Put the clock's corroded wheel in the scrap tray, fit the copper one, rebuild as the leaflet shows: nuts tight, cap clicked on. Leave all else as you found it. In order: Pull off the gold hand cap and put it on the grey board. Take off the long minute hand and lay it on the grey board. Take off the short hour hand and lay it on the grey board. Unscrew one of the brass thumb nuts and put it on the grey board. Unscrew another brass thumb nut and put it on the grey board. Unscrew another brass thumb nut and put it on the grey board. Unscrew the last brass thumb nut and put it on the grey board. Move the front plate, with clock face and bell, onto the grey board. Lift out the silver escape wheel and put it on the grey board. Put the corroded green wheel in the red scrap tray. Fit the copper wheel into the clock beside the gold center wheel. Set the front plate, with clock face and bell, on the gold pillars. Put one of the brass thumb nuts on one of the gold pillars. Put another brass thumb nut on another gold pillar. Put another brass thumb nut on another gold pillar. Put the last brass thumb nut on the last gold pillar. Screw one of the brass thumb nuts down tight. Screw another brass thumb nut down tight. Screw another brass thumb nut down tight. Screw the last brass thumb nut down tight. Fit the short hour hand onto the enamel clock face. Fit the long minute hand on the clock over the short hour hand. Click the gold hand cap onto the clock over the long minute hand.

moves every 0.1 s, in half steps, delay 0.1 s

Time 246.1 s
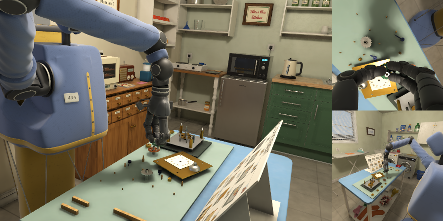C515 R499587472500600501457499590001t500486659i515508659m485512661e415474410

R445504393i500499500m500495498e409520449
R446504392t500503498e409522453
R446504392e411524457
R447506394498500501500e414524462
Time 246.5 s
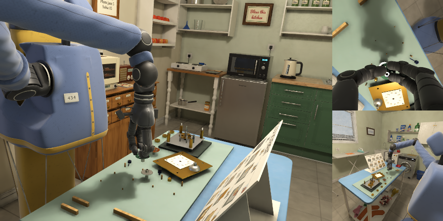C515 R487589447500600501457499590001t500486659i515507659m485512661e395479398

R447506394e415526466
R446504392e415528471
R446504392e417528474
R447504394e424530477
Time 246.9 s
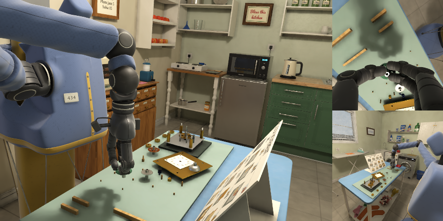C515 R473591420500600501457499590001t500486659i515507659m485512661e370486389

R449504393e426530480
R448506391e431530484
R448506391e435528487
R446504392e440528488
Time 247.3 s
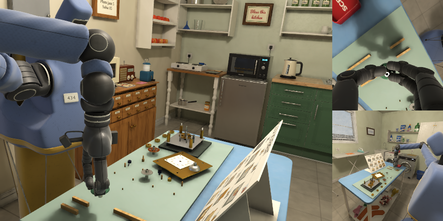C515 R462593396500600501457499590001t500486659i515507659m485512661e355492386

R446504392e445526492
R448506391e452504502
R449504393498500501500e460498504
R449502393e467508500
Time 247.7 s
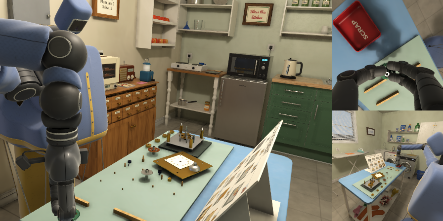C515 R451595375500600502457499590001t500486659i515507659m485512661e345495385

R453504402e472518496
R458504411e479518497
R467500429e491512496
R475498445e493510497
